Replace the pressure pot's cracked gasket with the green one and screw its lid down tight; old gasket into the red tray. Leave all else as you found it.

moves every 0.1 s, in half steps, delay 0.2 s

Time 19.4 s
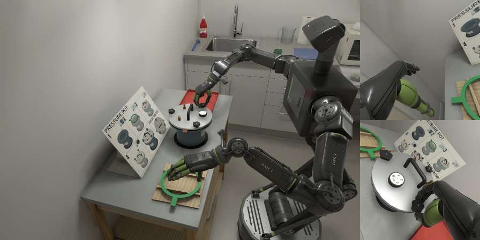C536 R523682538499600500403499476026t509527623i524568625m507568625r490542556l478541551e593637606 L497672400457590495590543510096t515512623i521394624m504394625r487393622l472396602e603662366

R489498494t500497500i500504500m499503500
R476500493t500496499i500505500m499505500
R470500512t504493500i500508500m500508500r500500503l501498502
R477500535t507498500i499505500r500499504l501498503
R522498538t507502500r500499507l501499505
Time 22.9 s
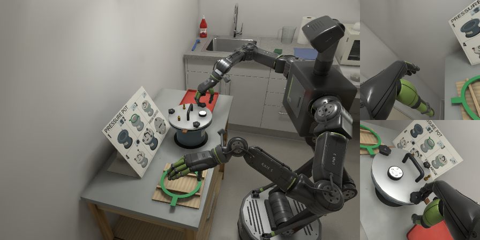C536 R527681541499600500403499477048t514519625i523587626m506577625r490540566l478539560e597637609 L497671400457590495590543510096t515512623i521394624m504394625r487393622l472396602e603662366

Ri499487498m501494500
R511500496i498486498m501492500
R520500480i497486498m501490499
R521500463i497486498m501488498
R482502463m501485497
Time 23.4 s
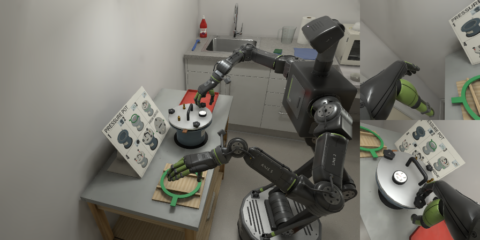C536 R527681538499600500403499477049t515518625i525580626m506583626r490540566l478539560e595637608 L497672400457590495590543510096t515512623i521394624m504394625r487393622l472396602e603662366

R442502475i500501500m500484497e451498459
R449498508i501508502m500494499e478494482
R475498540i501509502m500503501
R481502557m500511502
R485500558
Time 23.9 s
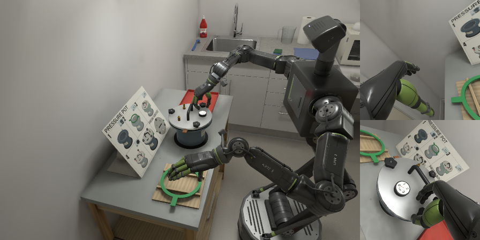C536 R521681532500600500403500476035t515518625i523570624m507565623r490540566l478539560e588637602 L498671400457590495589543510096t515512623i521394624m504394625r487393622l472396602e603662366

R524500550t492508499
R565498528t495510499
R557496491t499503500
R529496460t501500500
R523498440i501491499
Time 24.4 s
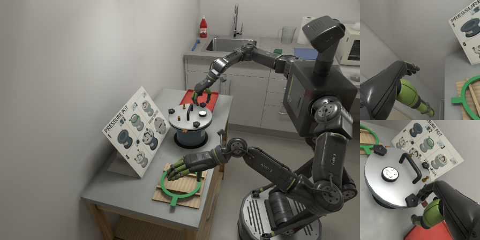C536 R524682544500600500403500476044t514518624i524577626m507576625r490540566l478539560e597638609 L497672400457590495590543510096t515512623i521394624m504394625r487393622l472396602e603662367

R520498439i501487499e465494477
R486500450i500487498m501492499e456494466
R445500472i500497500m501489499e454500462
R449500510i500502500e480502484
R476502544m500502500e513502512
